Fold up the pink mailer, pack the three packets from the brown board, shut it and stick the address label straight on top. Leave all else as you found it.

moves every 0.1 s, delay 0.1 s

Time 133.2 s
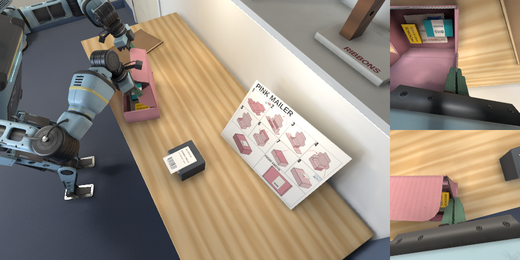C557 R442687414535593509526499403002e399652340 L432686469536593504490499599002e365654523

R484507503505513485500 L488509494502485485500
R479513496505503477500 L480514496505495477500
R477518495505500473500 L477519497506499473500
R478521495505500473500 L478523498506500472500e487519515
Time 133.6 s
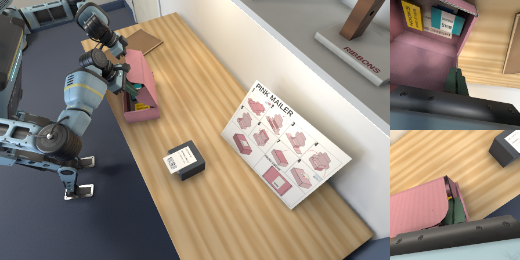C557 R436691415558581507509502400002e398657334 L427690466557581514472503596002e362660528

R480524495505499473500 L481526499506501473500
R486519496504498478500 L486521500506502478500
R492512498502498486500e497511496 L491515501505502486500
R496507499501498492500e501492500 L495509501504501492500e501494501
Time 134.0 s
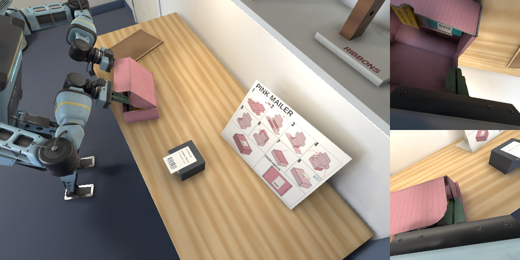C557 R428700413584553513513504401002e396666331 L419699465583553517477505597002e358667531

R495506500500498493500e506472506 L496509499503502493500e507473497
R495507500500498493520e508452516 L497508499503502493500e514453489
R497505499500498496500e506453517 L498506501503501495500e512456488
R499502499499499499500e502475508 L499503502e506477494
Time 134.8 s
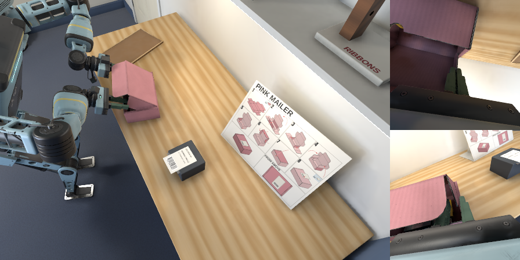C557 R426703412588544515515502401022e398649336 L418702465588544518479502598002e362651528

R473485485491494510500
R490488481480483509500
R503490478474476508500
R506488478473474508524
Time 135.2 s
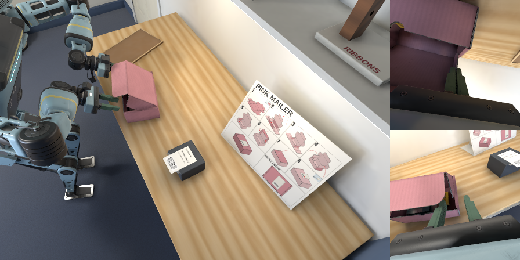C557 R419697406579559518532486406040e393637324 L418702465588544518479502598002e362651528

R505485482472474507500e477462474
R505482488472474506500e480462487
R503479495473474504500e487475495
R502477501473472501500e495492498
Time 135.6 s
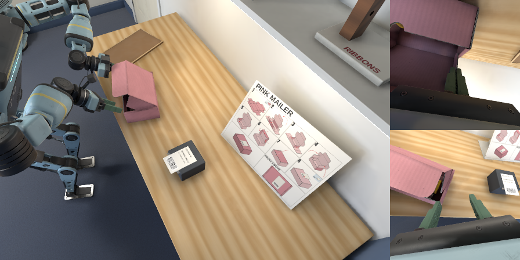C557 R421689399563575519569457442064e384623316 L418702465588544518479502598002e362651528

R501475507473471499500e500493506
R500474511473472499500e504492515
R499473519475474498500e506487523
R498478526478476498500e510490531
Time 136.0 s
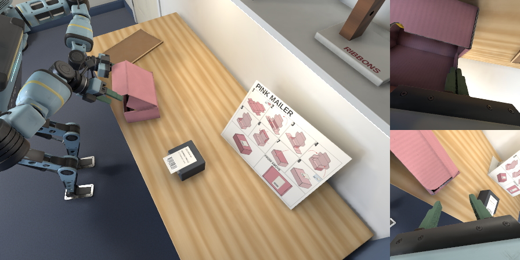C557 R421678404557581513582444495064e385619322 L418702465588544518479502598002e362651528

R497487539485484497500e514492543
R496498553494493496500e516495556
R494508562499498496500e514497564
R493514562500500496500e510500565
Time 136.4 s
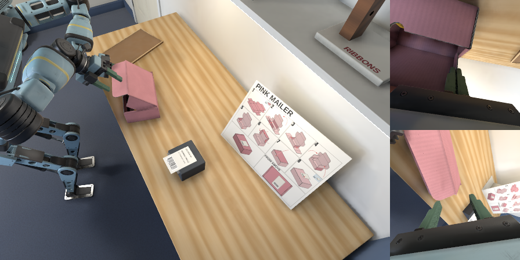C557 R419675421558581511579441515064e392617344 L418702465588544518479502598002e362651528

R494512544501500497500
R497506519
R500501503
hold
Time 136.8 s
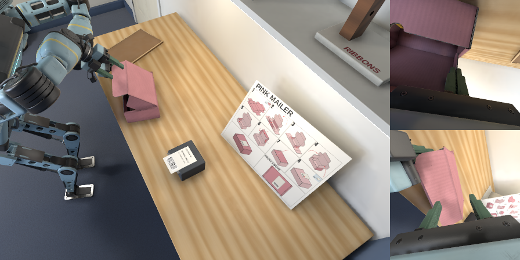C557 R418679436561579511577438514064e393617356 L418702465588544518479502598002e362651528

hold
R500502500
R499509501500499500500
R498516502500498500500
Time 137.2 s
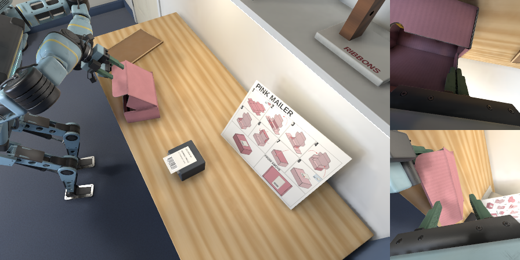C557 R417681437560579512577438515064e393618356 L418702465588544518479502598002e362651528

R499518503
R502516502
R502510501
L500499499499500500518
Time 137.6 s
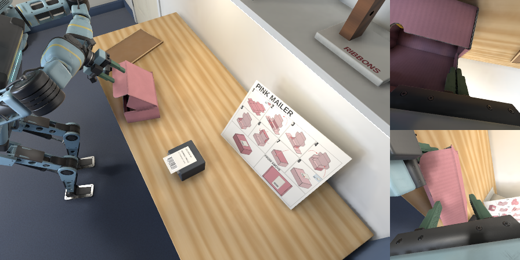C557 R417686437560579513577438516063e395621358 L418703466588543518479502598002e362651528

R501504499500500500500
hold
L500498499
R500501501 L497497499
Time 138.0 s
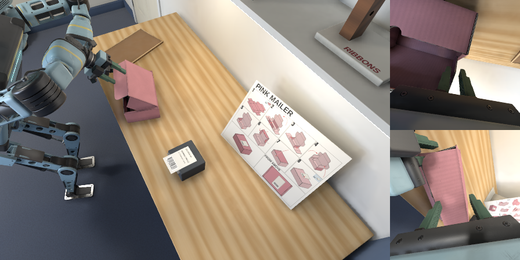C557 R418687437560579512577438516063e395622357 L418703465588544518479502598020e362651528

L481491497
L466486498500501502480e496493506
L473491514499507513500e475479530
L487499533498514524500
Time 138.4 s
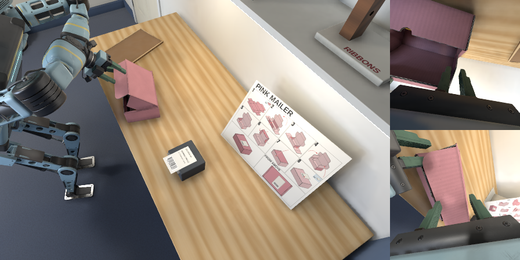C557 R418687437560579513577439516064e395622358 L408699465587546515482502598010e358647533

L498503539497517528500
L502503534496517526500
L506503528496517522500
L512504519495520513500
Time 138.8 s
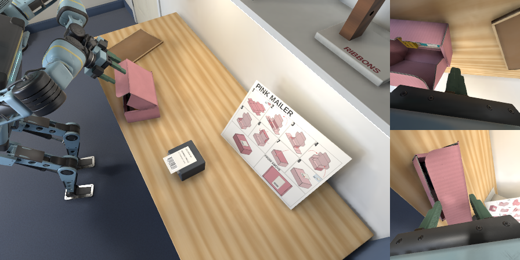C557 R418687437560579513577438516064e395622358 L408700481562578492508503600000e336639551

L517506512494524502500e479499511
L518508509493526497500e485501508
L518506506494522496500e492503505
L518506503495519496500e503505499
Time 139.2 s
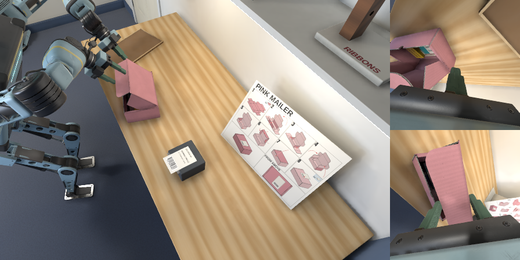C557 R418687437561579513577438516064e395621358 L416702485555576465541512590000e330639554

L518508502495517497500e507512498
R500499500500500500497 L518505502495517497500e506521499
L520507501496518497500e511532497
L524506500496520495500e514538494
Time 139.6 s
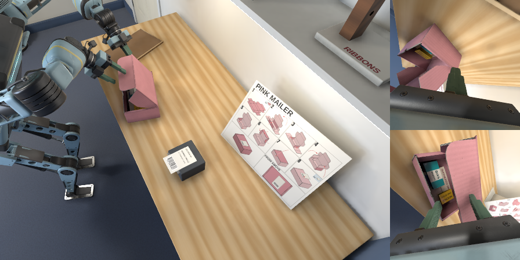C557 R418687437560579512577439516061e395622358 L424705486547570447563516576000e334648553

L528506499496520494500e520539488
L530509497496520493500e526540481
L537507493497519490500e532534473
L542508490498517488500
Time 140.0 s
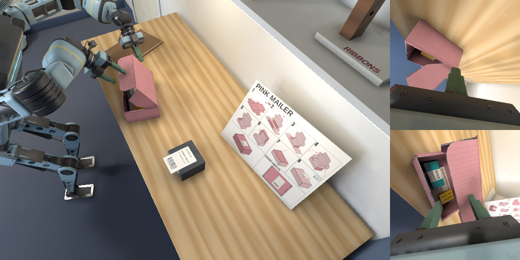C557 R418687437560579512577438516061e395622358 L438708485536562430583512554000e345664545

L542513480499515488500
L538517468500512490500
L526521456500507494500
L514523450
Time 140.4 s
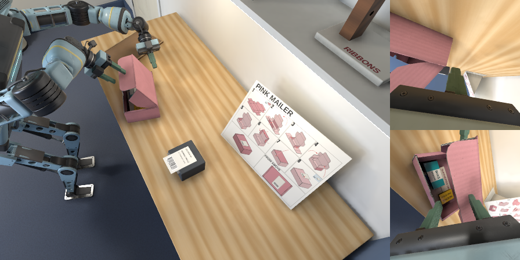C557 R418687437560579512577438516061e395622358 L453714472531556423593501538000e361673526

L502517464501500499500
L495506484
L495500498
L497500500
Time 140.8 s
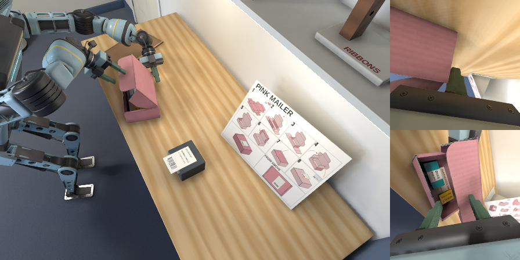C557 R418687437560579512577438516061e395622358 L453719462531556423593500538000e362675523

hold
hold
L498486502
L496471504
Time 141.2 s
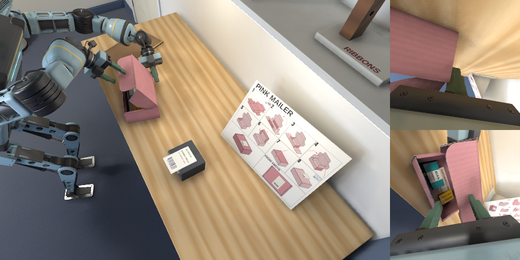C557 R418687437560579512577438516061e395622358 L452718462531556423593501538000e361674524

L493463504500501499500
L489466502501504500500
L485468500501508500500
L482471499501511501500
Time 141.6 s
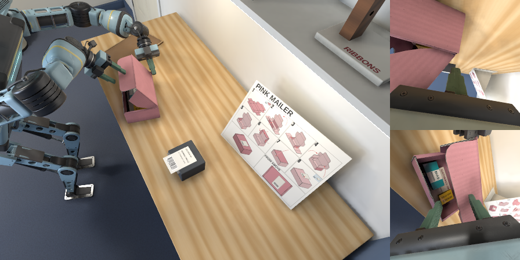C557 R418687437560579512577438516061e395622358 L448703463528557423594500534000e359667530

L479477498501511501500
L479483497501508500500e495488509
L486491498500505500500
L494497499
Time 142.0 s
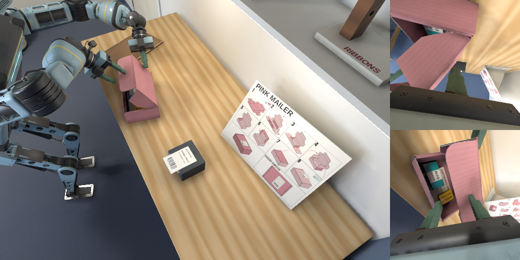C557 R418687437560579512577438516061e395622358 L439694463517558420598499521000e357662533

hold
L500501499
hold
R500499500
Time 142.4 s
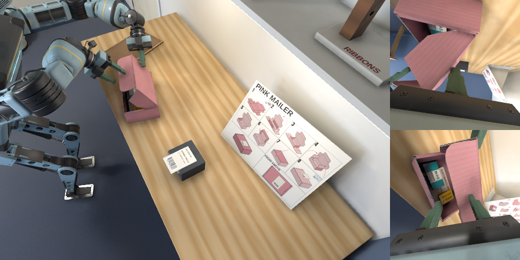C557 R418687437560579512577438516061e395622358 L439694463517558420598500520000e357662533

R500494500 L498502499
R500488500 L495503498
R501484500 L494504498
R502483500 L494504499
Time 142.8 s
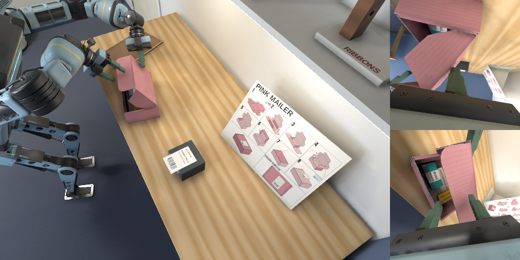C557 R418683437560579512577439516061e394620357 L438695462517558420598500520000e357663534

R501490500 L493505499
R499500500 L491506499
R498507500 L491507499
R498510500 L493507499
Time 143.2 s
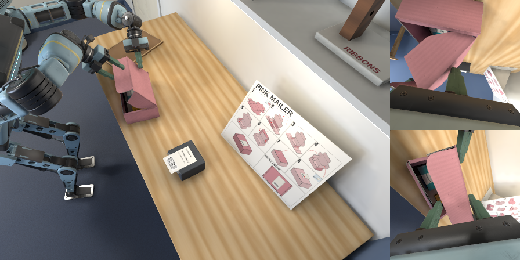C557 R417682437560579512577439516061e394619357 L434696461517557420598500520000e354663536

R499507500 L496506499
R501503500
hold
hold
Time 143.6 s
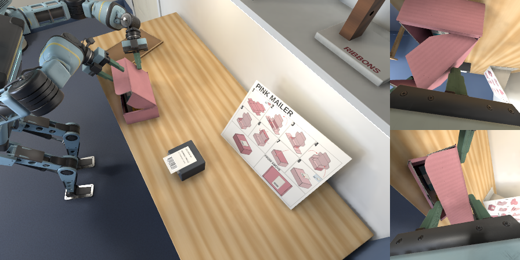C557 R417683437560579512577439516061e394620357 L434697461517557420598499521000e354664537

R498497500
R494495499
R492493498
R493493499
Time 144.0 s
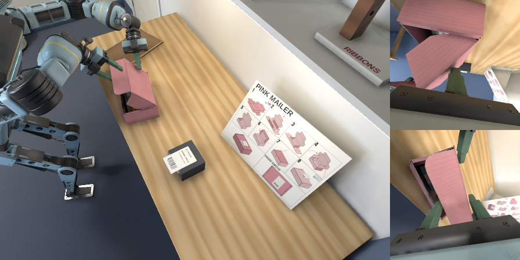C557 R415682437560579512577438516061e394619357 L434697461517557420598500520000e354664537

R496495499
R499498500
hold
hold
R513496497500496500500e499498489
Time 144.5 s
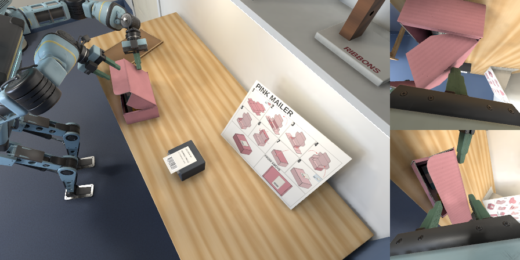C557 R414680436560579512577438516061e393618356 L434697461517558420598500520000e354664537

R523494494500492500500
R518501495500494500500
R506511498
R502514501
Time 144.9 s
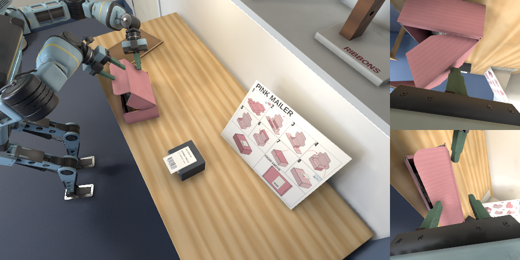C557 R420681435559579517576439522061e394620351 L434697461517558420598500520000e354664537

R502514501
R500516500
R498517500
R496517499
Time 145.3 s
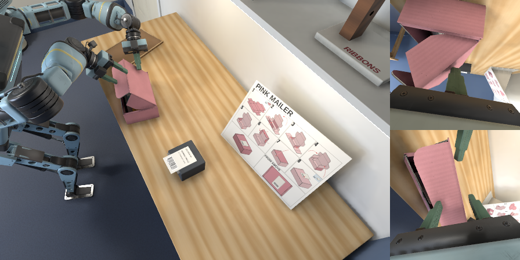C557 R420686435559579517576438522061e395623352 L434698461516558420598500520000e354664537

R496514499
R497508499
hold
R500501500
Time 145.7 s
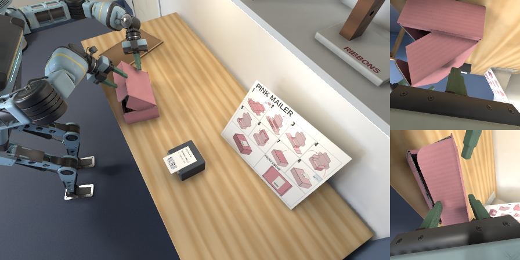C557 R419691435559579517576438522061e396625353 L434698461516558420598500520000e354664537

hold
L503501501500499500500
L518507504500494500500
L534514507499488500500
L537524507499486500500
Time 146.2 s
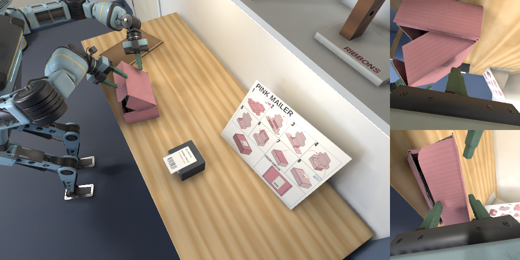C557 R419691435559579517576439522061e396625353 L439699462521558421597500526000e356665534

L530533505499486499500
L516541502499489499500
L504542500500492499500
L499528499
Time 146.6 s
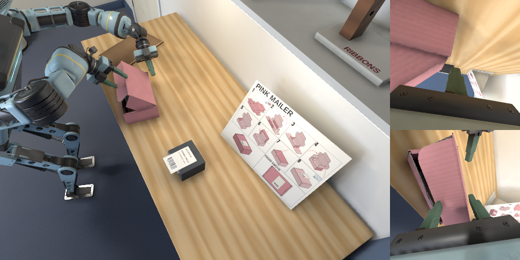C557 R419691435559579517576439522061e396625353 L449714464535556425591501542000e357674530

hold
L500501500
hold
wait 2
R501502500 L498500500
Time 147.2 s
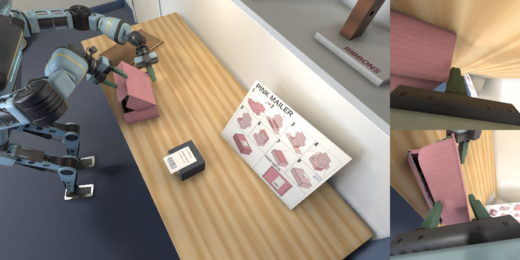C557 R419691435559579517576439522061e396625353 L448719463537556426590500544000e357675530

R501504500500500500497 L496500499
R502509500
R502513501500500500496e501503504
R504517501e502506504 Le500497501
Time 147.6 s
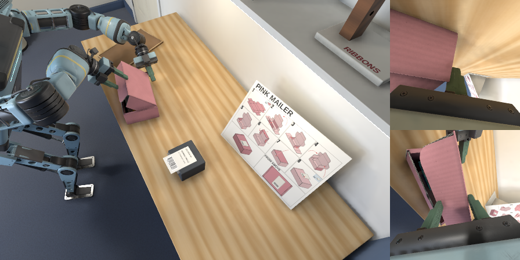C557 R419694435559579517576439522054e396626353 L448718463537556426590500544000e356675531

R505518502500500500497
R503517501500500500500
R500516500
R498514499
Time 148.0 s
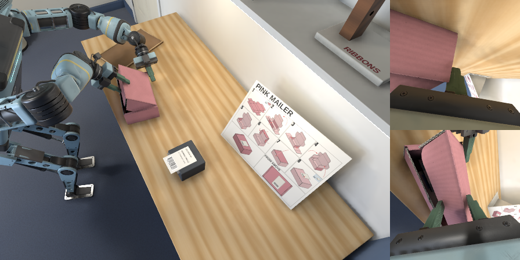C557 R420701435559579517576438522051e398630355 L447719463537557426590500544000e356674531

R498514499500500500495
R498512499
R498509499500500501497
R497510499500500501500
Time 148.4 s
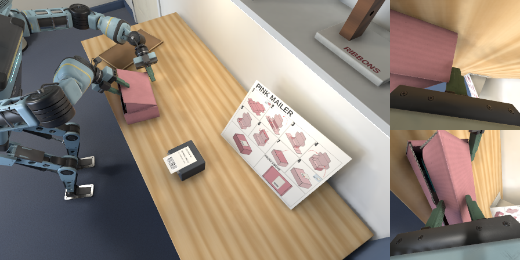C557 R419705434559579517576438522045e398633355 L447719463537557426590500544000e356674531

R496511499
R493509498
R490508498500500500505
R489513497
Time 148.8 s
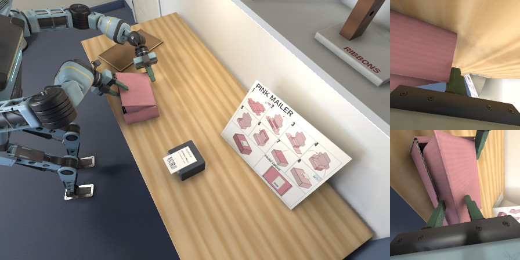C557 R416709434560578517575438522050e399635355 L447719463537557426590500544000e356674531

R490519498e502508504
R492525498
R494532498
R496535499
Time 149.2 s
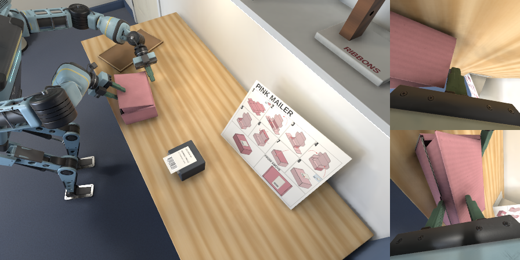C557 R413710433562576517573435521045e399636357 L447718463537556426590499544000e356674531

R503502501500500500500
hold
R509502503502500500496
R500503500501500501500
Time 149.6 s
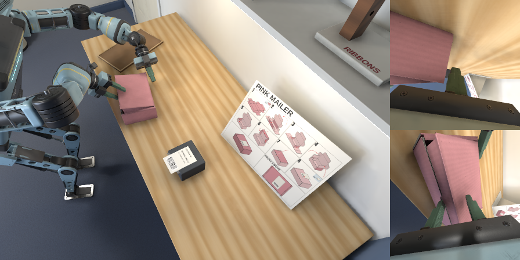C557 R414710433562577517574436521045e399636357 L448719463537556426590500544000e356674531

hold
hold
R498502500500500502512
R495503500500501503500
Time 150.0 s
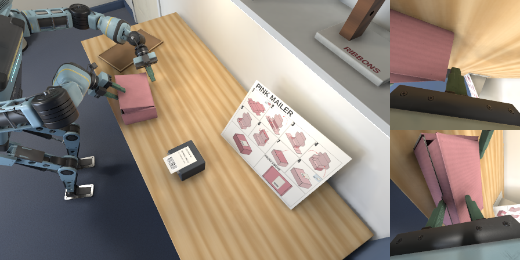C557 R413711433561578517575437521057e399636356 L448719463537556426590500544000e356674531

R495505500500501503500
R496507499500500501500
R497511499
R497515499
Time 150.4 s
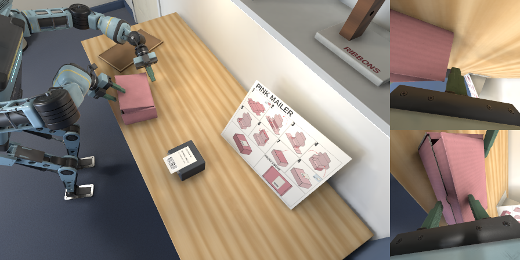C557 R412714433560578516576438521058e399638357 L447719463537556426590500544000e356674531

R497516499e501508504
R497515499e501505503
R498510500e501505502
R499506500e501504500
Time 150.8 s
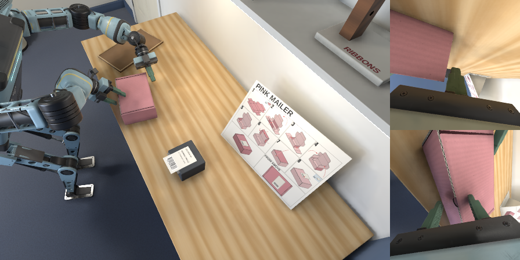C557 R411719433560578517575438521058e400641358 L448719463537556426590500544000e356674531

hold
R500503500
hold
hold
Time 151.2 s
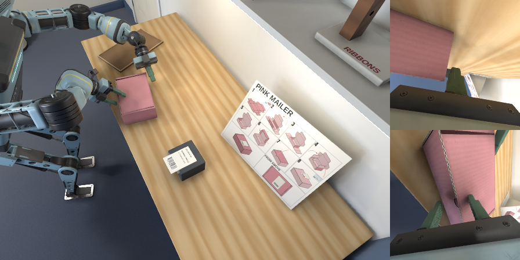C557 R411719433561578517575437520058e400642359 L447718463537557426590500544000e356674532

R500480490499500501476 L502479505
R504459478500500501472 L503460508501500501500
R521457465501498499500 L492460503510502504500
R536472455500496499500e486480437 L478477495520505509500
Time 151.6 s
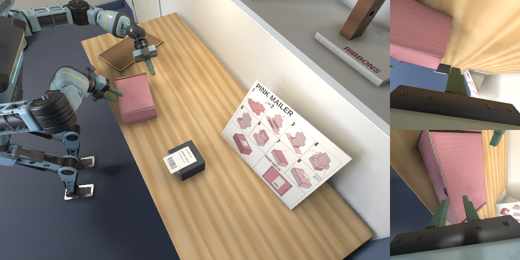C557 R414707424560578518575437521030e398634346 L447707465534562429590499543000e357666534

R545480451500496498500e482487436 L469484491525506511500
R546481451501496498500e478493440 L461488490528506512500
R546482451501496498500 L457488490529506512500
R545482451501497498500 L460489490528506512500
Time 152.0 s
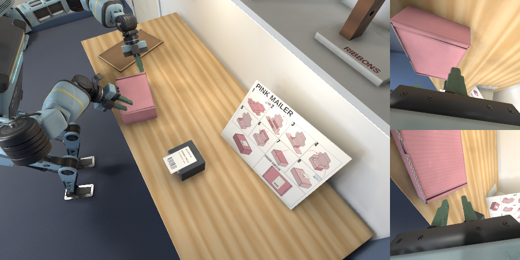C557 R433699403561576522572435525030e389630320 L431701461517589457594499535000e360646531

R545485449500497498500 L475493494518504508500e508474483
R544489447500496497500e477515460 Le504488492
R540496445500495497500
R536503441500495498500
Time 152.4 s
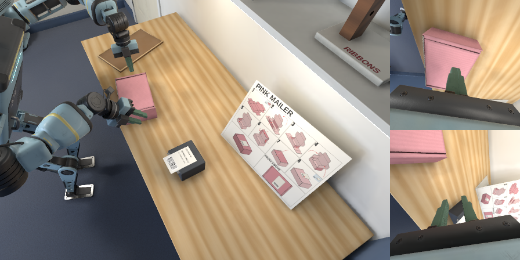C557 R453695378561574527568433530030e379636302 L425699460510595471595500532000e361639527

R533506440501495497500
R530510439501495497500e480512478
R529511439500495497500e485512484
R528509443500496497500e490512489 L500500500
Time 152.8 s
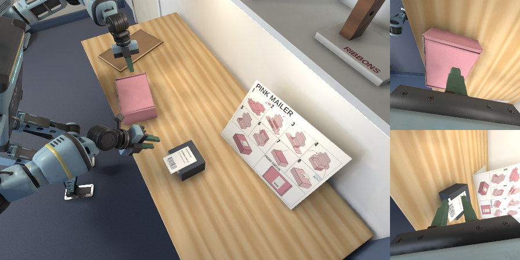C557 R465698355562572533564430533030e370641293 L425699460510595471595500531000e362639527

R517507464500497498500e496508495
R506503487
hold
R500499501
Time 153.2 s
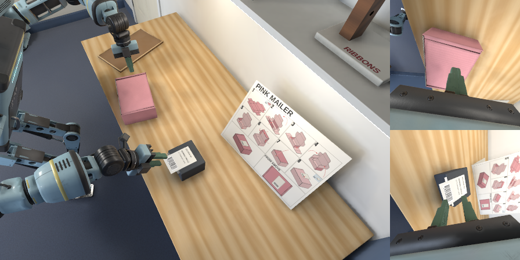C557 R469700346562571535562429534030e369644291 L425699460510595471595500531000e362639527

hold
R500501500500501499503
R498508499503501494500
R496515497506500489500
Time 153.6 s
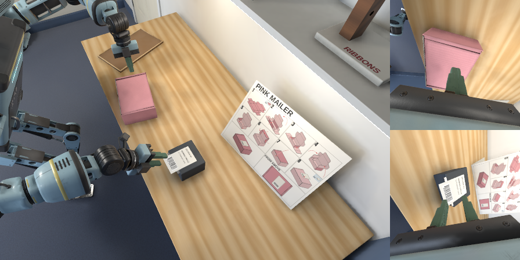C557 R469702345566566536558425532033e368644291 L425699460510595471595500531000e362639527

R494518496507500487500
R494517497508500487500
R496515500507500489500
R499512501505500492500
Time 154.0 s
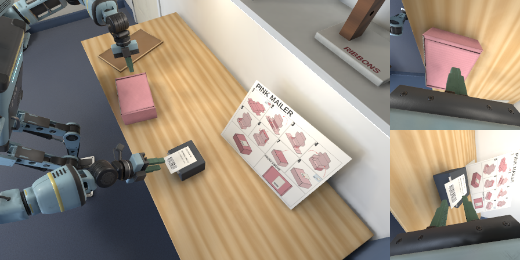C557 R467708344576551540545414524033e363653286 L425699460510595471595500531000e362639527

R501509502503499494500
R503509502503499494500
R503509502504500494500
R502510502504500494500
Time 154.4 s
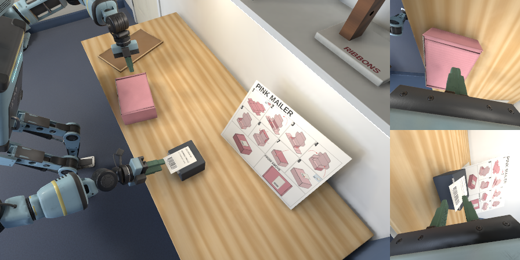C557 R468712345580542543537409520033e362663286 L425699460510595471595500531000e362639527

R502508502503500494500
R504508501503501495500
R512505504502501497500
R516502507500500499467
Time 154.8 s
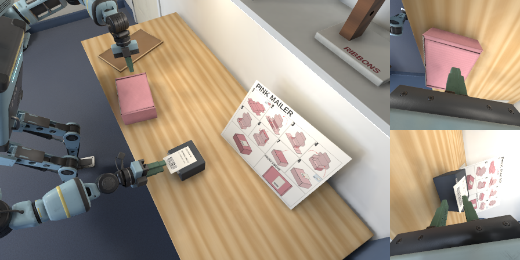C557 R472715346583534544530406516030e361673287 L425699460510595471595500531000e362639527

R511497506500500499500
R503496501
R499493499
R499490499
